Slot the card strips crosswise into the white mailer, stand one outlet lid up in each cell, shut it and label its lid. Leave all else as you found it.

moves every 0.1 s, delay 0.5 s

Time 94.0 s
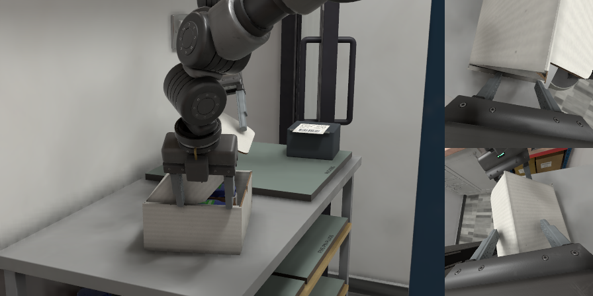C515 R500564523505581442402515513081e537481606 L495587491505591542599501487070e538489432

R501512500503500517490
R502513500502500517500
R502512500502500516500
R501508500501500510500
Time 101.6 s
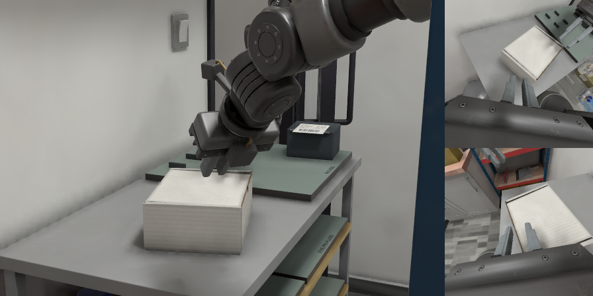C515 R513573527473558423407505536026e548502633 L498567474470570565591500542014e562491391

R514501508484510500500
R514501509484511499500
R514500509484511499500
R514501510485510500500
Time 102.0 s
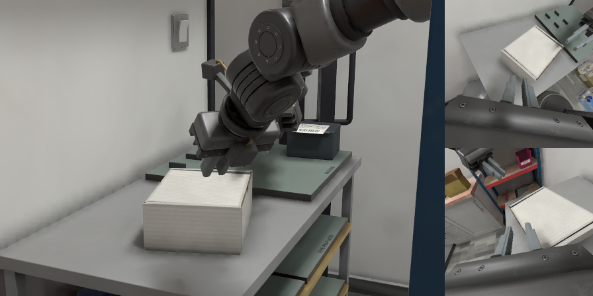C515 R519573530462540417413515547026e558516643 L498567474470570565591500542014e562491391

R514500510485510500500
R515501510484510500500
R514501510484510500500
R514501510484511500500
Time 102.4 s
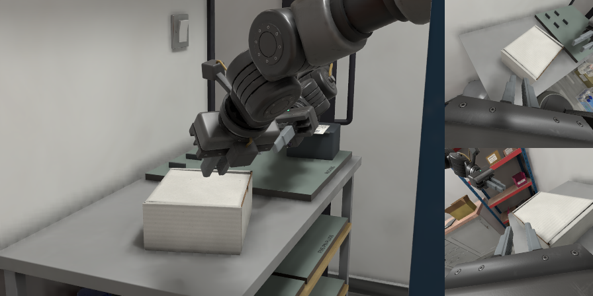C515 R524573533450524417421526555026e568530647 L498567474470570565591500542014e563492391

R514501510484511500500
R515502511484511500500e524528489
R514502512485510500500
R515502513485511499500
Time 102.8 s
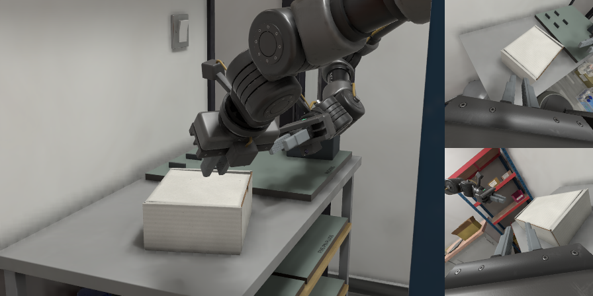C515 R530574538439506421429539558026e580543648 L498567474470570565591500542014e563492391

R514501517485511498500
R515502521485511498500e533521493
R515503525486512497500e539519496
R516503530486512496500e545516499
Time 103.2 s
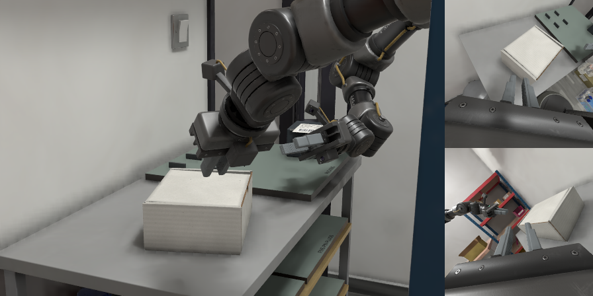C515 R536574542427490432438553558026e590555643 L499567474470570565591500542014e563492391

R515503534487512495500e548511502
R515504536487512495500e549508502
R515504537488513495500e548506501
R516504538487513494500e548503500
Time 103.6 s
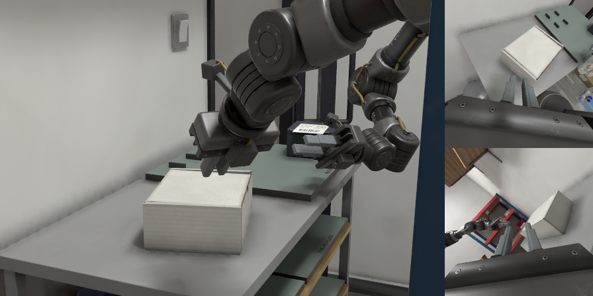C515 R543575552416479451451569554026e604564641 L498567474470570565591500542014e563492391

R517504538487513494500e547501499
R517504537487512494500e546499498
R516505537487512494500e546497496
R516505538488513494500e544495495
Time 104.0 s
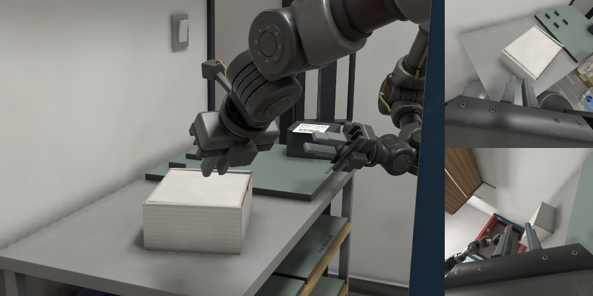C515 R549576565408477468464580548026e624567642 L499567474470570565591500542014e563492391

R517505537488513494500e542494493
R517505537487513494500e542493493
R517505537487512495500e540491492
R518506537488512495500e539489491
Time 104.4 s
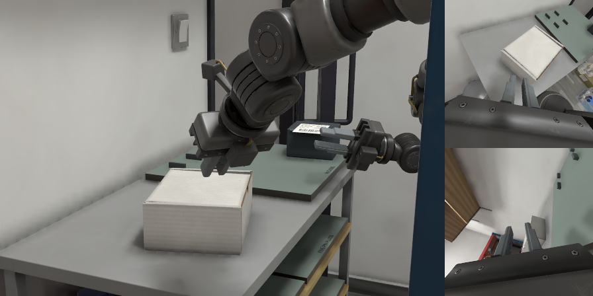C515 R557579583402483491481592535026e644567641 L499567474470570565591500542014e563492391

R518506537488513494500e537488490
R517506535488512494500e532489490
R514504530489510495500e525490493
R510503522492508497500e519493493
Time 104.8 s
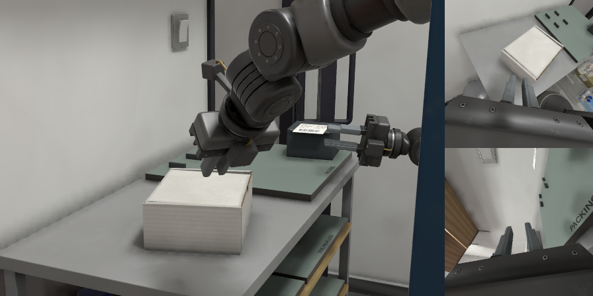C515 R563580596401491509493597522026e661563639 L499567474470570565591500542014e563492391

R507502514496505498500e512496494
R504502507498503499500e506498496
Re502500498
hold
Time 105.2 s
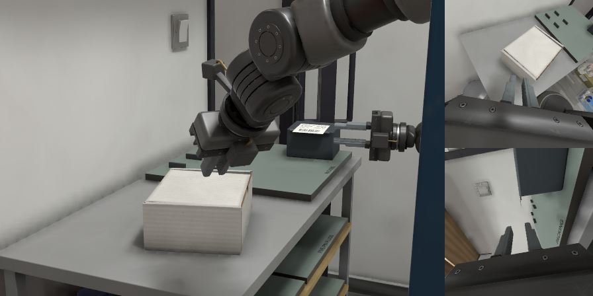C515 R570583612404502527503600505026e675558636 L499567474470570565591500542014e563492391

hold
hold
R494500502
R486501505
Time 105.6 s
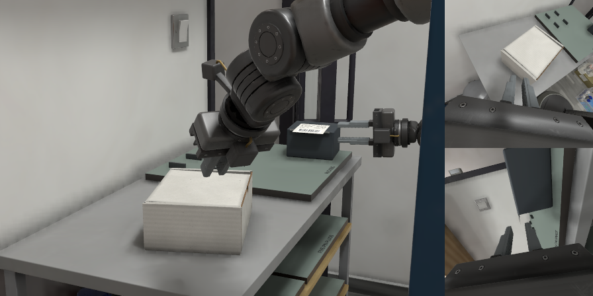C515 R573584617406506533506600498026e678557634 L499567474470570565591501542014e563492391

R475502508
R469503510
R472503510
R481502507
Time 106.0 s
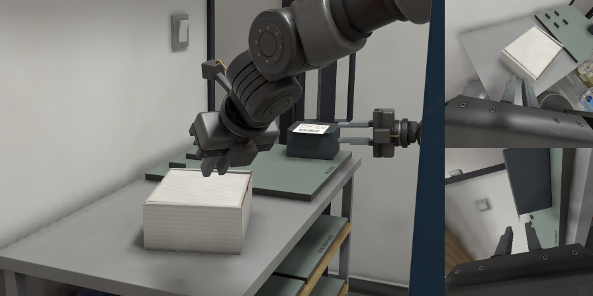C515 R572584617406506533506600498026e677557634 L499567474470570565591500542014e563492391

R491501503
hold
hold
R501500500500500499474
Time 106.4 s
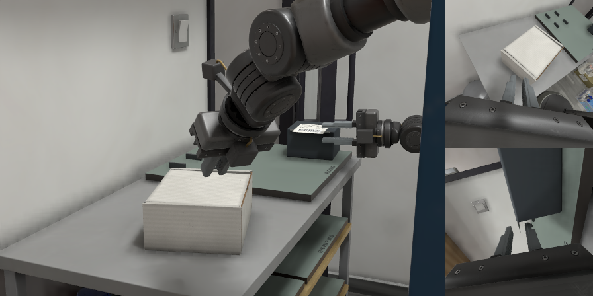C515 R560585621406506533506600498026e669561636 L498567474470570565591500542014e563492391

hold
hold
hold
R500501500
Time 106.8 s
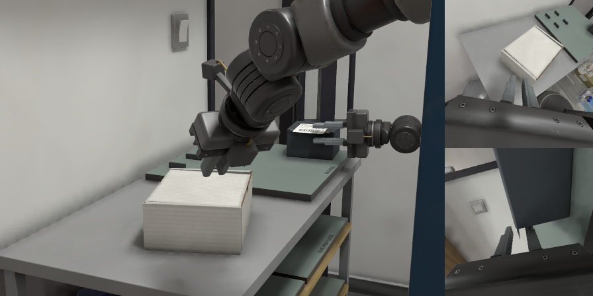C515 R558585622406506533506600498026e668562636 L499567474470570565591501542014e563492391

R500496500
R500490500
R500481500
R500475499500499500500
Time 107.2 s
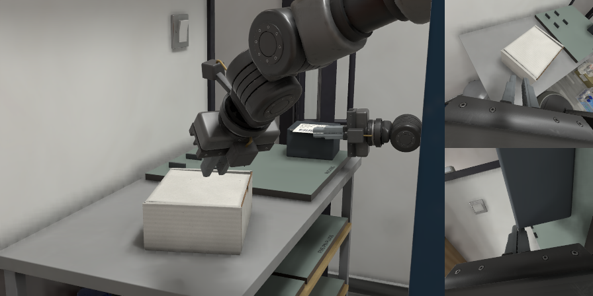C515 R558585622406507533506600499000e668562636 L499567474470570565591500542014e563492391

R497475495500497500500
R493480490500495501500
R487489482500491501500
R483497473500486500500e482497516
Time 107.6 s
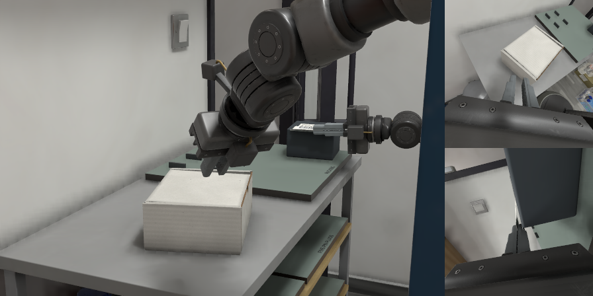C515 R558581622406507533507600498000e668561637 L498567474470570565591500542014e563492391

R480501468500483500500e477496519
R478501466500482500500e474496519
R478502464500482500500
R479502464500481500500
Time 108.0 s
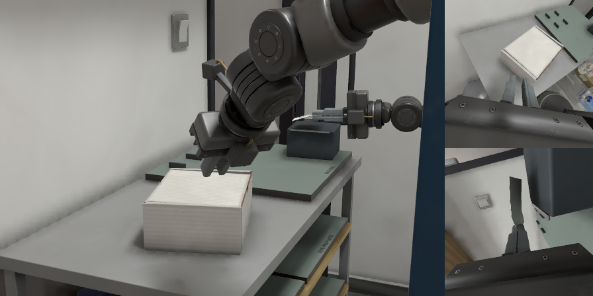C515 R555572617404507526507600499000e666559641 L499567474470570565591501542014e563492391

R479502465500481500500
R479502465500481499500
R479502464500481499500
R480502464500481500500
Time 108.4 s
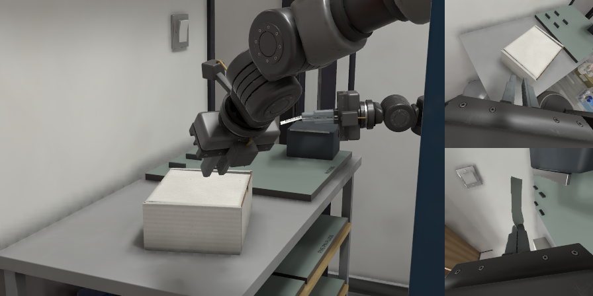C515 R545573601400507498507600501000e656558648 L498567474470570565591500542014e563492391

R480502464500482500500
R480502464500481499500 L500500501
R480502465500481499500 L499500505500502500500
R480502465500481500500 L498501511499504500500
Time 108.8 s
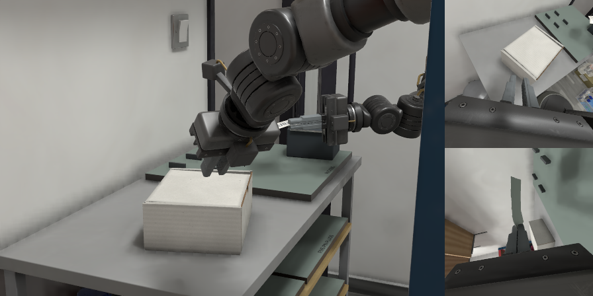C515 R538574588404507474507600502000e643557653 L499567474470570565591501542014e563492391

R480502465500481500500 L496501523498507500500
R481502465500481499500 L493501533498510500500
R482502466500481499500 L491502541497512500500
R482501466500481500500 L490503546496514500500
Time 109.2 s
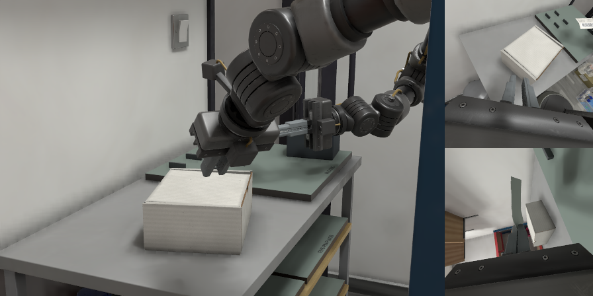C515 R529574573414507450506600504000e629557655 L498567475470570565591501541014e562492391

R481501465500481500500 L490502549496515500500e468493551
R482502466500481499500 L490502548496515500500
R482501467500482499500 L490502547496515500500
R483501466500481500500 L490503546496515500500
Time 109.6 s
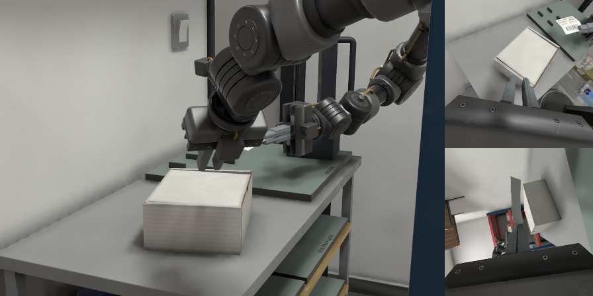C515 R521575558430507429505600506000e613557652 L496567487479572566596502528014e553491402

R483501466500481500500 L491503541497513501500
R483501467500482500500 L492502537497511501500
R484501470501484500500 L495501525498508500500
R486501473501485500500 L497500516499505500500
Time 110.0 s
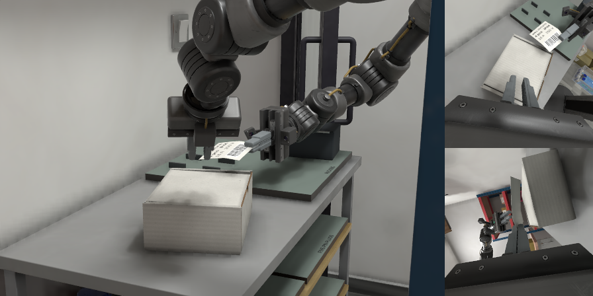C515 R512576542454507411503600506000e594556645 L491569510496576565600502503014e541489425

R490501480501489500500 L499500507
R494501487500493500500
R498500494
hold
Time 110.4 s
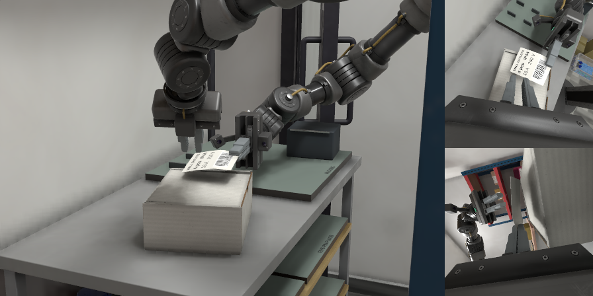C515 R506577530475507403501600506000e575553632 L488569523505578562599503489014e536489445

R501500501501500500500
hold
L500501499500501500500
R500504499 L499507499
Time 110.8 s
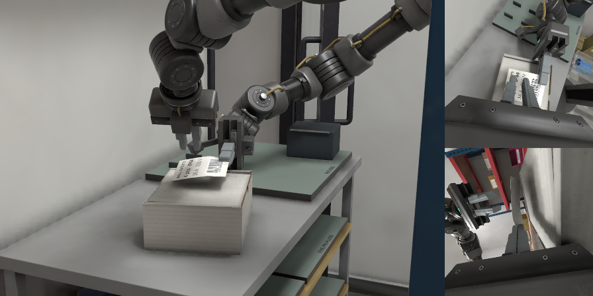C515 R503577524487507401501600506000e566549624 L488570525506578562599503488014e535490448

R500509500500500499500 L500514500
R500512501 L500523500499500500500
R500511501 L500529500
R500506501 L500527500
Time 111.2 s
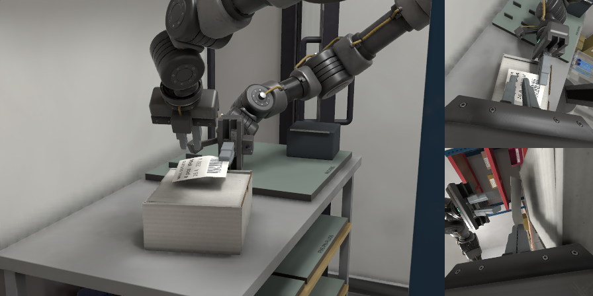C515 R503577524487507401501600507000e566549625 L488570525506578562599503487014e535490448

L500521500
L500514500
L501510500
R500497500
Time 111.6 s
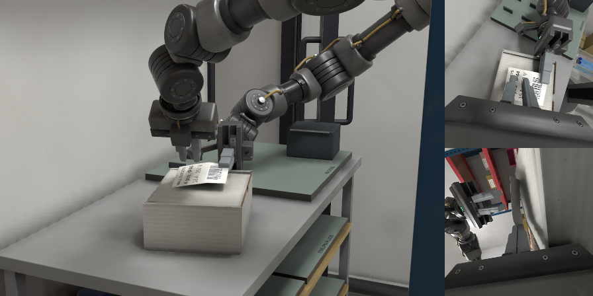C515 R503581525487507401502600507000e566550623 L488578525506579561599502487014e535496451

R500495499499500500515 L500507500
hold
R500496500499499501500
hold
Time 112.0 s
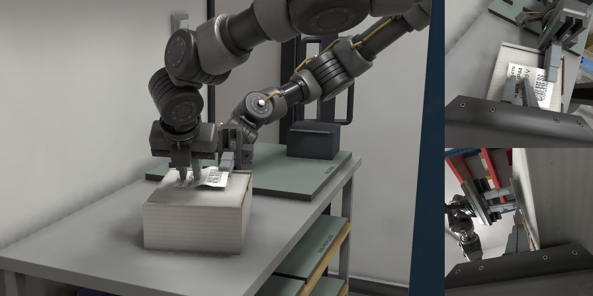C515 R503582525487508401502600508000e566550623 L488584525506579562599503486014e535500453

hold
hold
hold
R500500506
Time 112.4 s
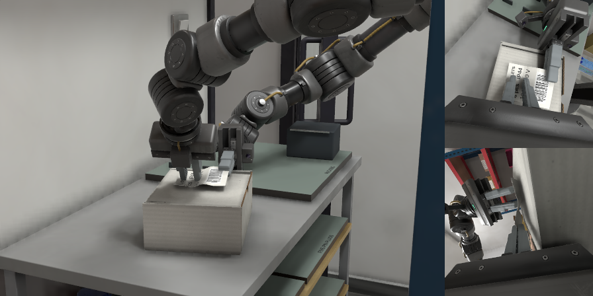C515 R503581525487507401502600507015e566550623 L488585525506579561599502487014e536501453

R501499514
R503498524
R504494531 L500502500
R504482536 L500498500
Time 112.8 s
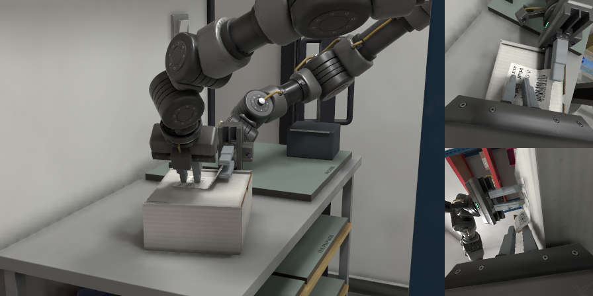C515 R503581525488507401501600507015e566549623 L488585525506579561599503487014e536501453

R504471536 L502494500
R504465534 L509492499
R505467530 L518494498
R504474522 L521499497
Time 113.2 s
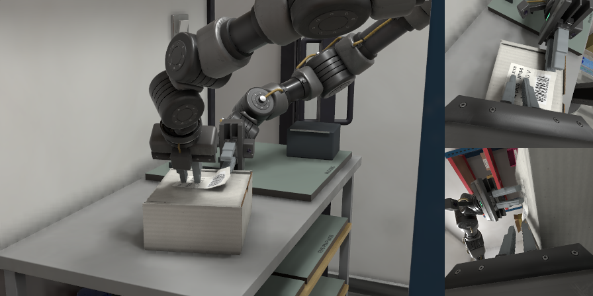C515 R505579536487507401501600507015e568548630 L488585525506579561599502487014e535501453

R503485513500500500530 L518503497
R501493506 L510507498
R499498502499500500540 L504509500
R499500500499500500540 L500506500
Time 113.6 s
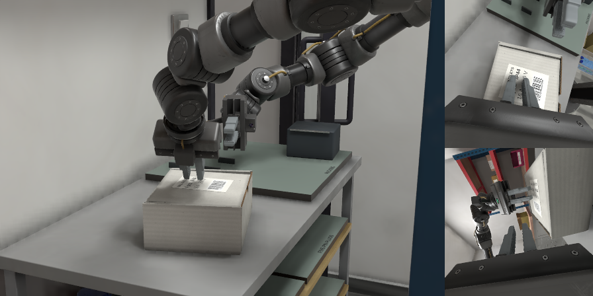C515 R506567548487507401501600507015e573541644 L491583525506579561599503487014e536498448

R500501500500500500535 L500502500
hold
R500500500
hold
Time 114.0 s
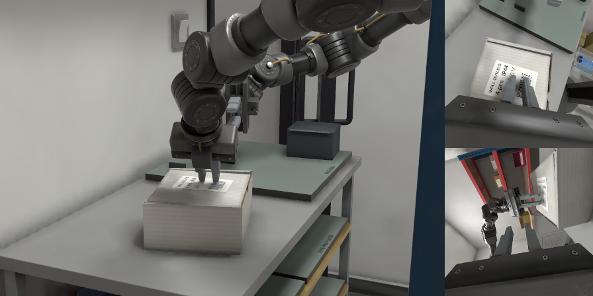C515 R507562552487507401501600507040e575539647 L496586524506579561599503487014e536499445

L500501500
L501497500
L503493500
L509493499
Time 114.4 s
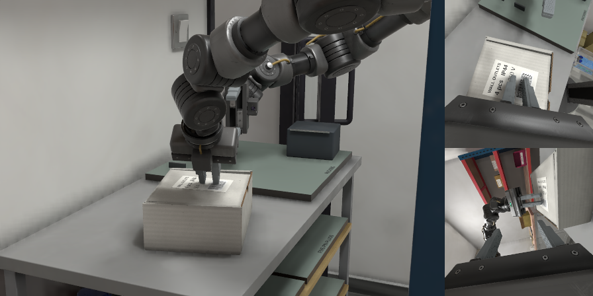C515 R507562552487507401501600507075e575539647 L496586524506579561599503487014e536499445

L515498498
L512504498
L505508498
L501507500
hold
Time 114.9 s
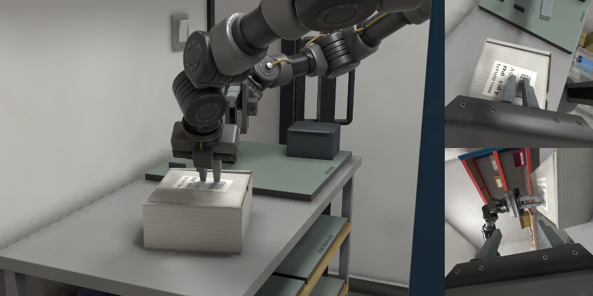C515 R507563552487507401501600507075e575539647 L499584524506579561599503487014e536497443

L500496501
L500489500
L499477495
L499467488500500500540
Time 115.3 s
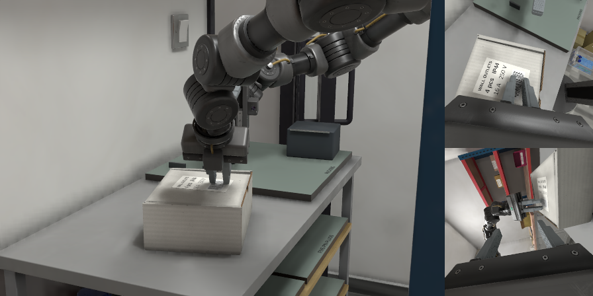C515 R507562552487507401501600507075e575539647 L501586523506579561599503487014e537498441

L498460480500500500540
L498458475500500500540
L498460474500500500540
L498467477500500499540
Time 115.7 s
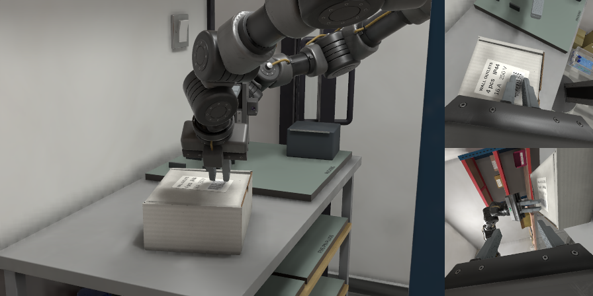C515 R506563552487507401501600507075e575539647 L501579522506579561599503487014e537495439

L498476483
L499485489
L500493496
hold
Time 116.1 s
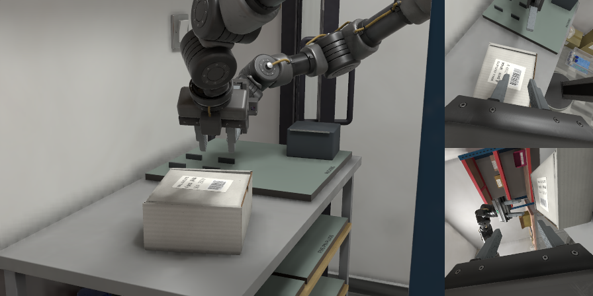C515 R507562552487507401501600507075e575539647 L500563512505579561599503487061e539483429

hold
hold
hold
hold
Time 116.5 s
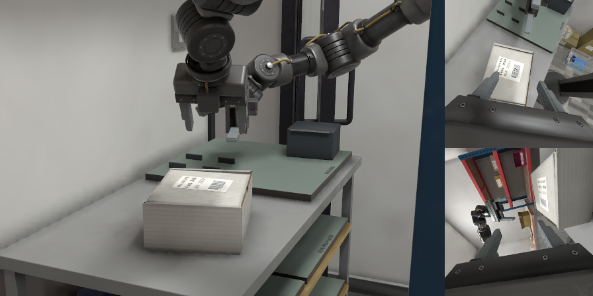C515 R507562552487507401501600507075e575539647 L500557508506579561599502487080e541478425

hold
hold
hold
hold
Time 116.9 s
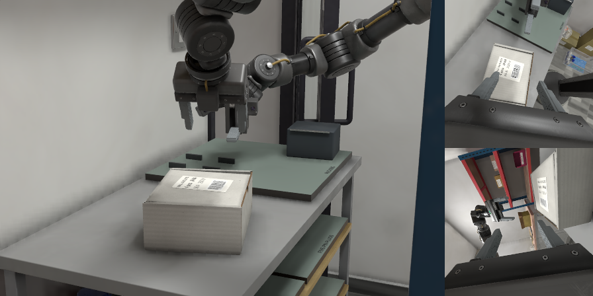C515 R507563552487507401501600507075e575539647 L499557508506579561599502487080e541478425

hold
hold
hold
hold
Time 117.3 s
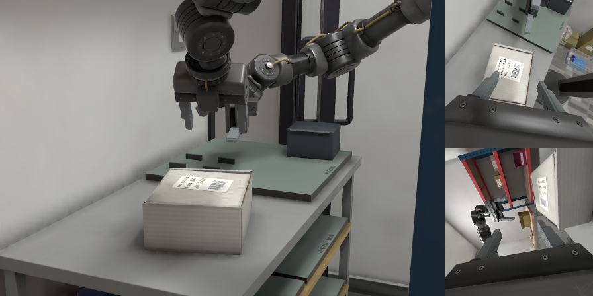C515 R507563552487507401501600507075e575539647 L499557508506579561599502487080e541478425

hold
L500500499
done
